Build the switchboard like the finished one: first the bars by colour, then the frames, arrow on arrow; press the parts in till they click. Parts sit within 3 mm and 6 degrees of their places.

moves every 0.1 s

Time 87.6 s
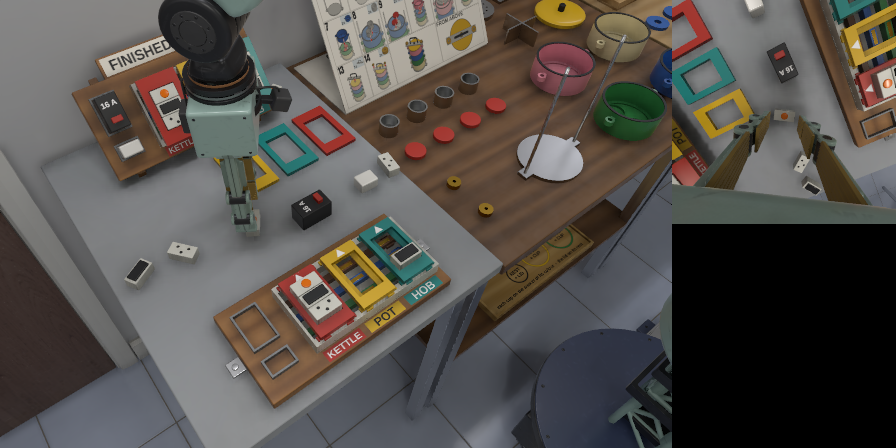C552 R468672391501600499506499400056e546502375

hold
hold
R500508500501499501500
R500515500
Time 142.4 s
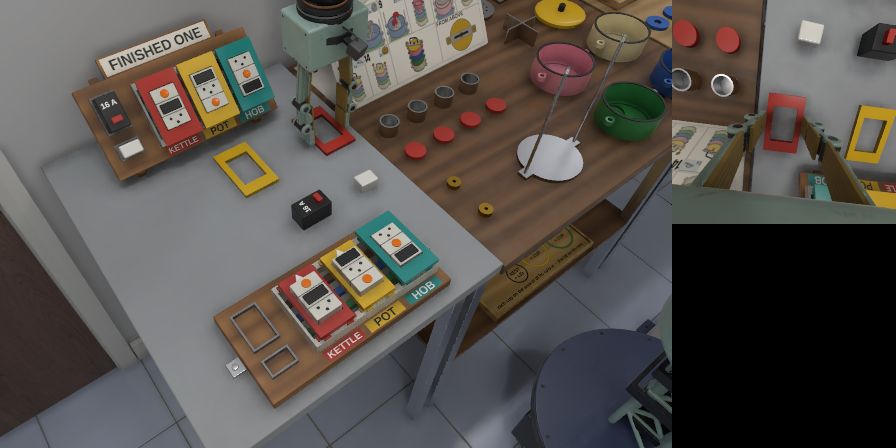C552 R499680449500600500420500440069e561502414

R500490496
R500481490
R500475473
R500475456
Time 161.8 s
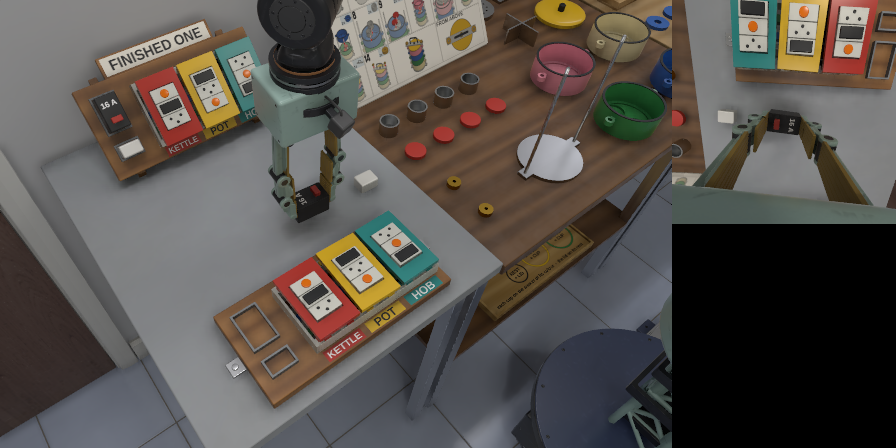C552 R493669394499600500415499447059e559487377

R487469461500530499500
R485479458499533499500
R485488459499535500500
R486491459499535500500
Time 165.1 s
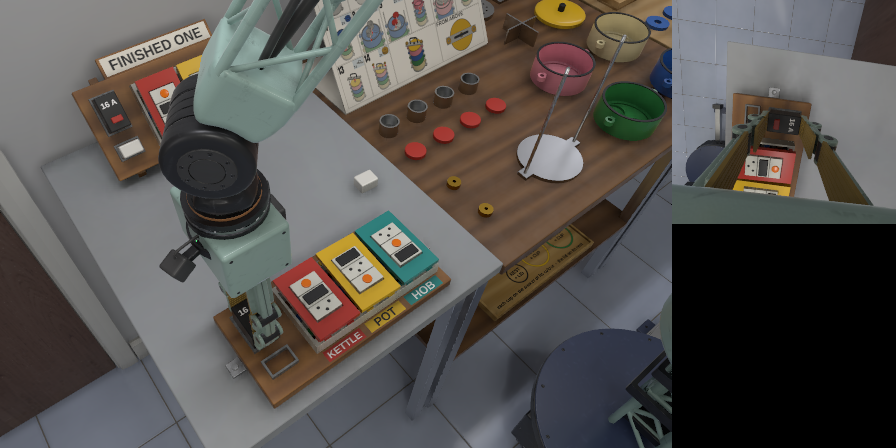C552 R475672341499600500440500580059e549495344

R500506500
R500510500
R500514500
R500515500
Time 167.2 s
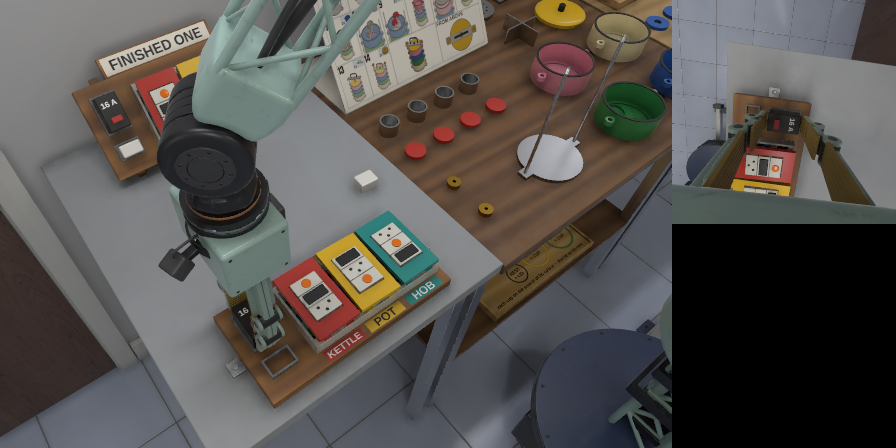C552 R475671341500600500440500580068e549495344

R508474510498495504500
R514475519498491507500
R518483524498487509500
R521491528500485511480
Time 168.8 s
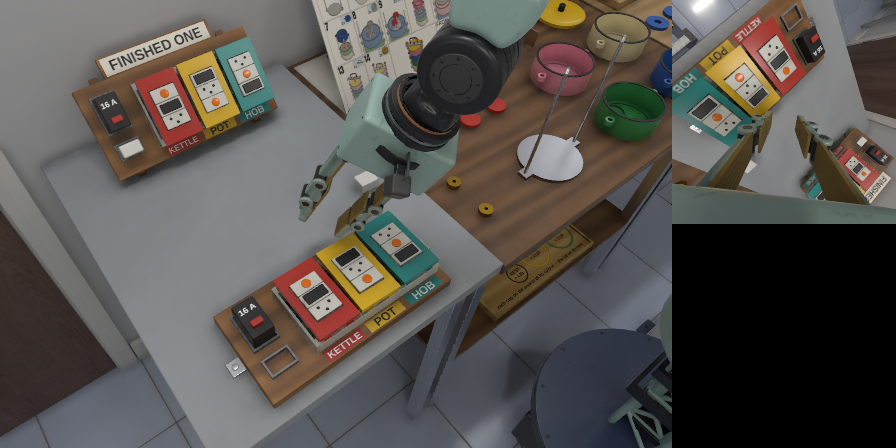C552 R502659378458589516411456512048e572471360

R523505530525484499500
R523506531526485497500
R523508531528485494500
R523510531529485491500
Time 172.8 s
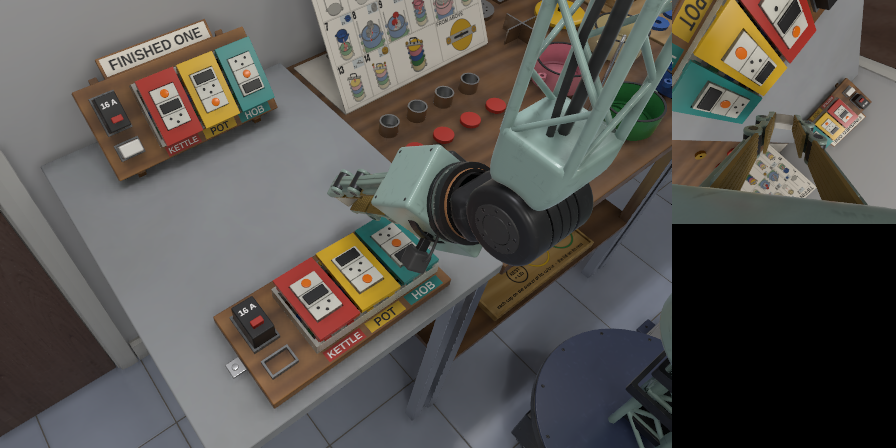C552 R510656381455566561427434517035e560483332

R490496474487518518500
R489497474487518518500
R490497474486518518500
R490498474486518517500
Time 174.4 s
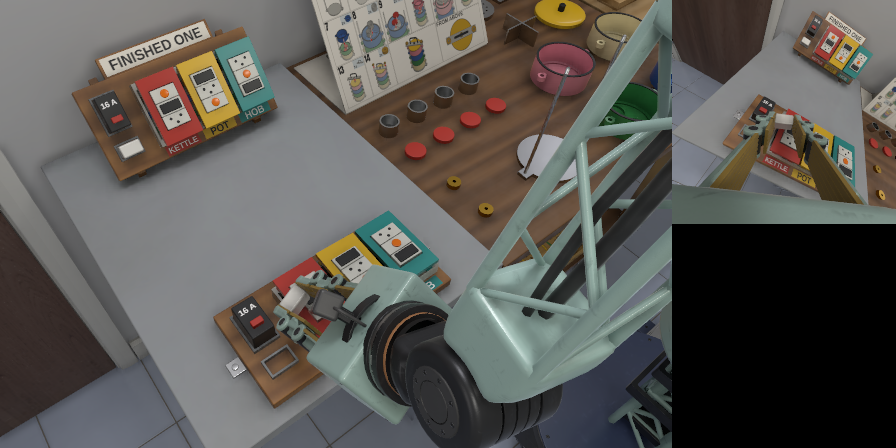C552 R492658336456569558562476575035e564488301

R488517471486518515500
R490523473488515512500
R492524479492510508500
R496521489
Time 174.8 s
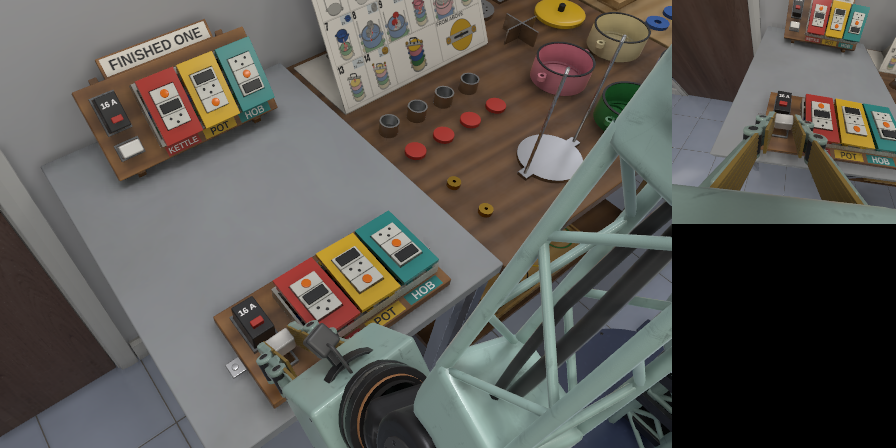C552 R488667325457570557580499560035e560496293

R499514496
hold
R500500501499499499500
R500499501
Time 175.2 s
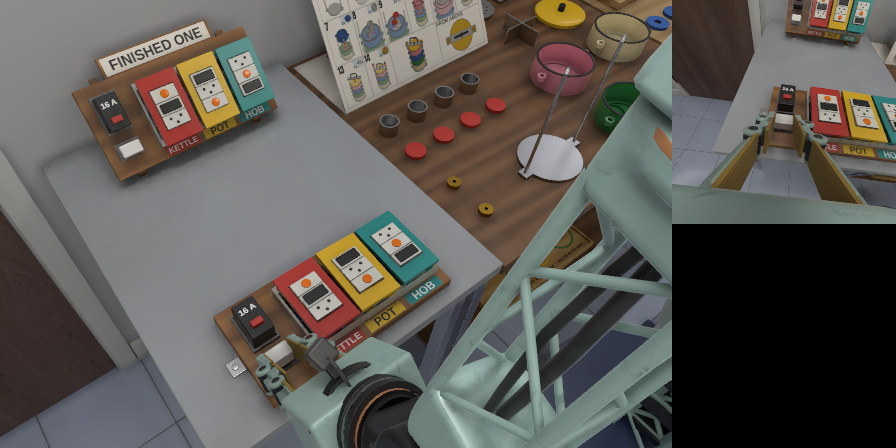C552 R488670324457570557580501560035e558499292

hold
R500501499500501500500
R500502499
R500503500
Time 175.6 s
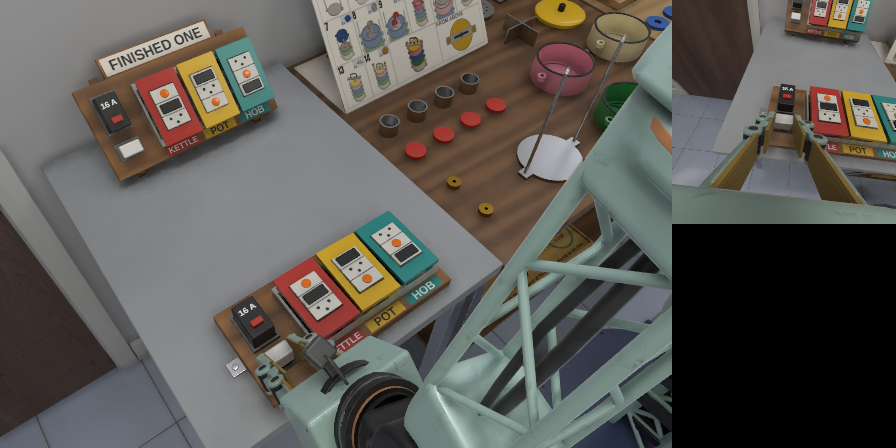C552 R488671324458571556580500560035e558499292

hold
R500501500
R500501500
R499501501
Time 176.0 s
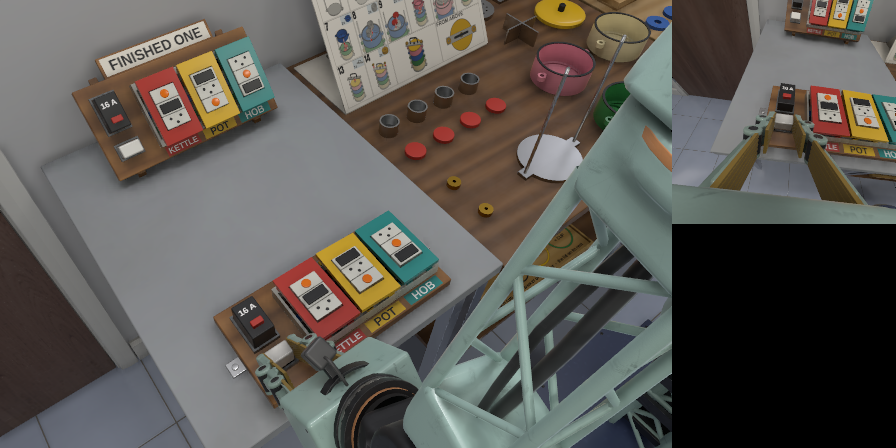C552 R488671324458571557580500560035e558500292

hold
R499501501
R499501501
R499502501
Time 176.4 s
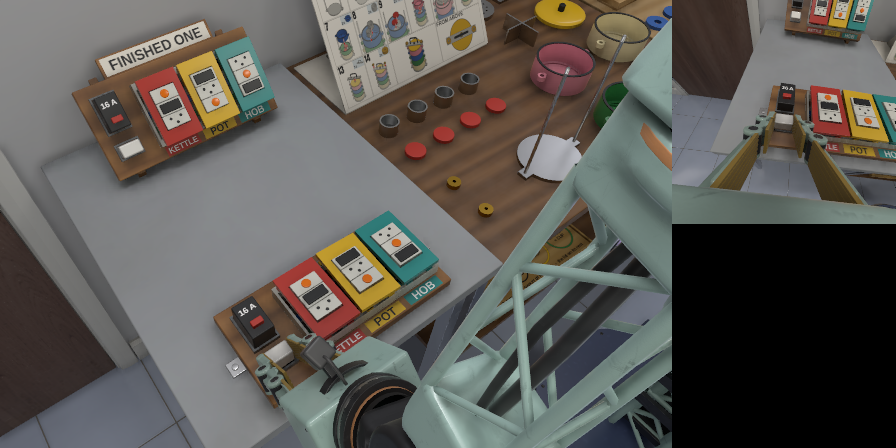C552 R488671324458571556580500560035e557499293

R500504500
R500505500
hold
hold
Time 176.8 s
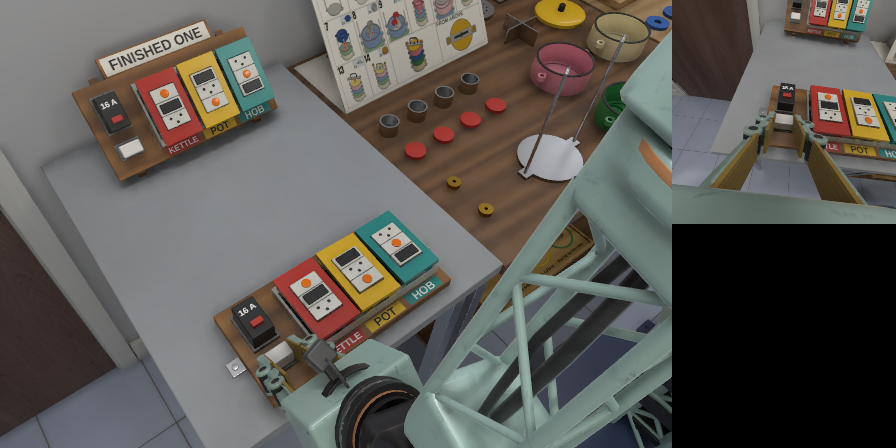C552 R488672324457570557580500560035e557500292

R500507500
R500511500
R500513500
R500514501
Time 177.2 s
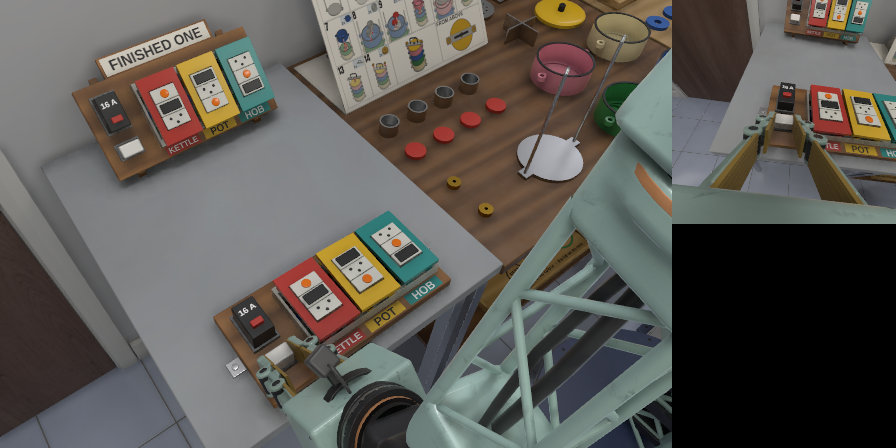C552 R488672324456569558580500560035e557502291

R500514501498500498500
R499512501
R500506501
R500502501
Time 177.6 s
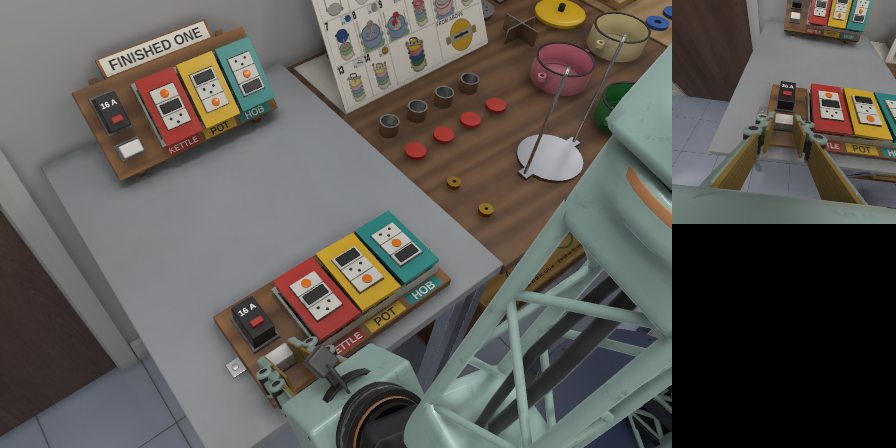C552 R488673324457570558580500560035e556502291

R500501501
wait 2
R500501500500500499510
R500501500500500499505
hold
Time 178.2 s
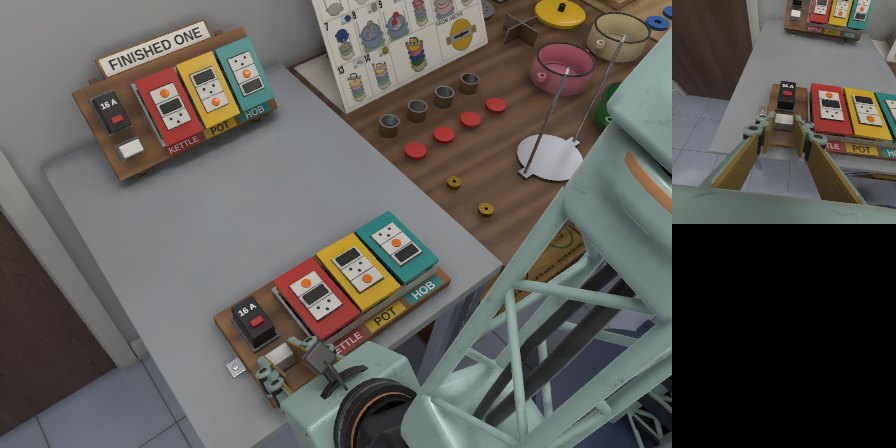C552 R488673324458570557580500560037e556501292

R500501500
R501498499
R502494498
R503487496
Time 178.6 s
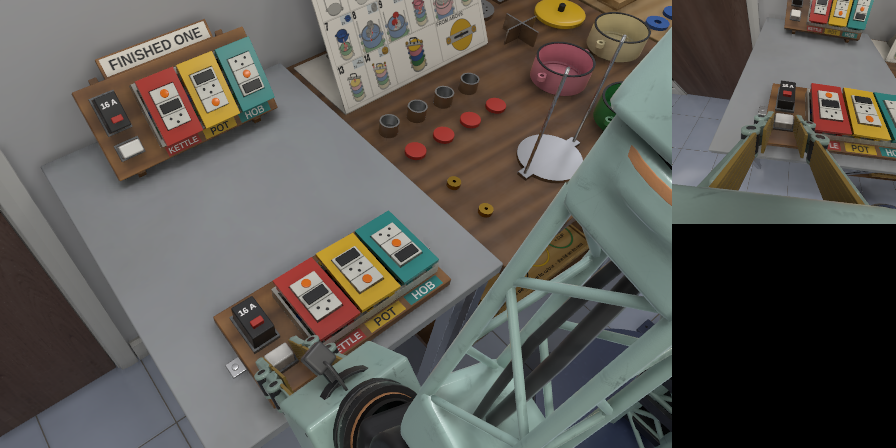C552 R488672324458571557580500560040e557501292

R505481494
R507473491500500500540
R508466489500500500540
R510461487500501500540
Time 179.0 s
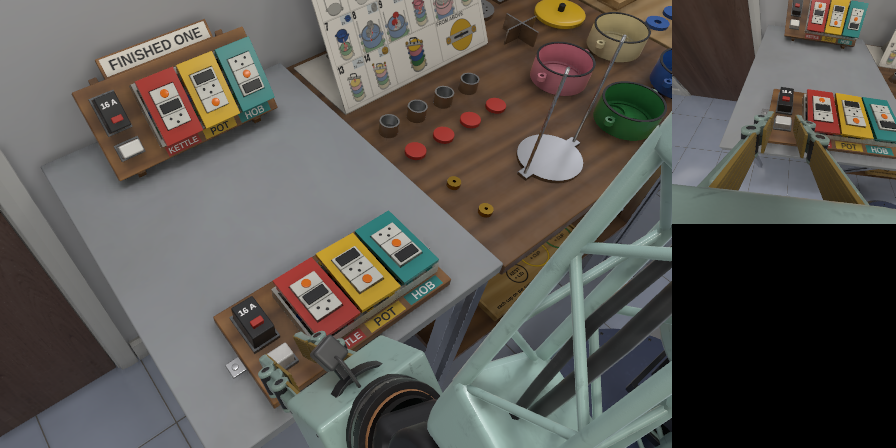C552 R490662321457571556580500560041e564492292

R511458486500501500540
R510459487500500499540
R509463488501500499540
R507471490501501500540
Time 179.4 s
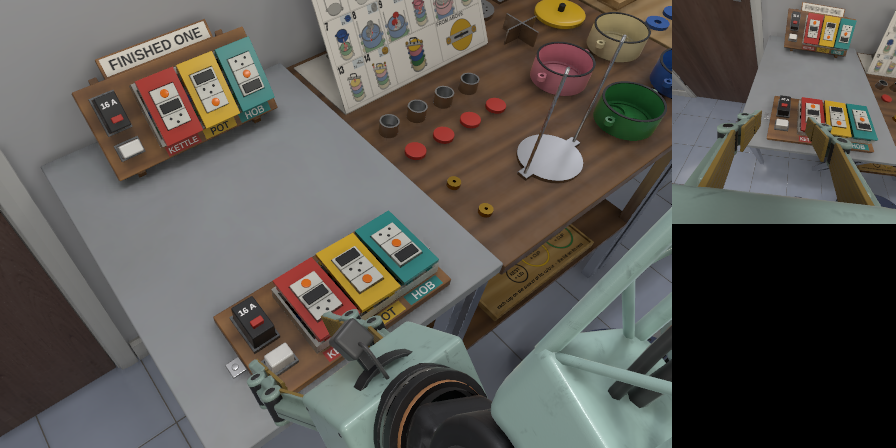C552 R495645315458571556580500560096e577479293

R505480492501501500540
R502488497500501500540
R500495499500501500540
R500499500501500500537
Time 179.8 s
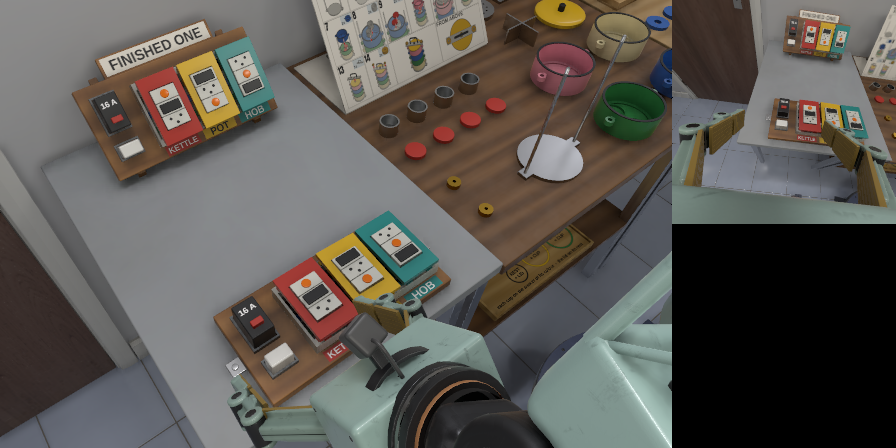C552 R496639313458571556580500560153e581475293

hold
R500500500500500500500
hold
hold
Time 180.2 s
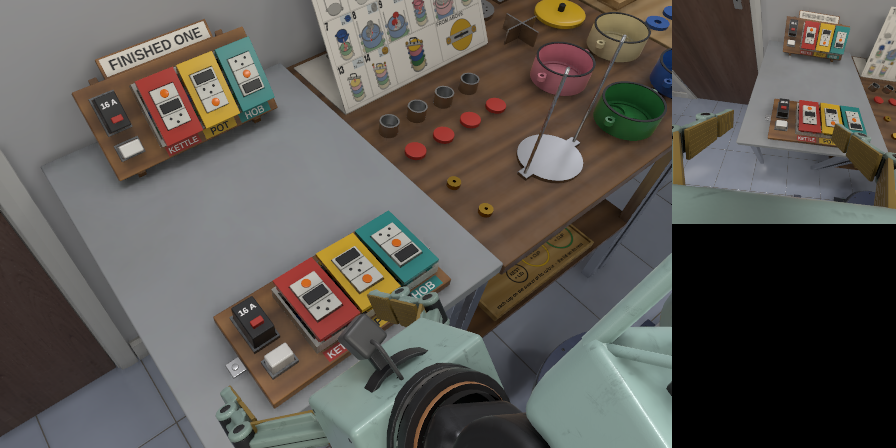C552 R496639313458571557580500560176e581475293

hold
hold
hold
hold
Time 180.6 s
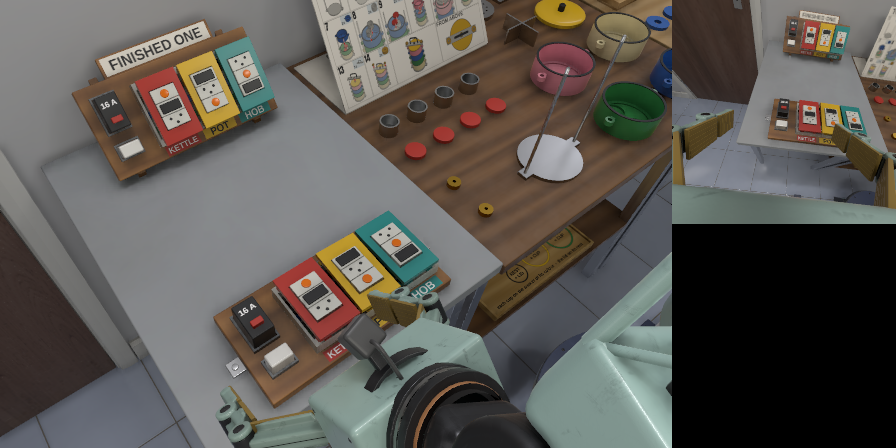C552 R496639313458571557580500560176e581475293

hold
hold
hold
hold
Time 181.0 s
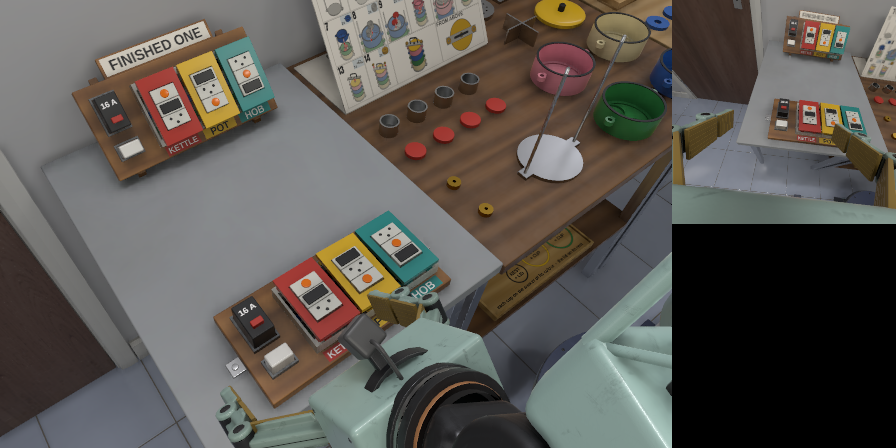C552 R496639313458571557580500560176e581475293

done
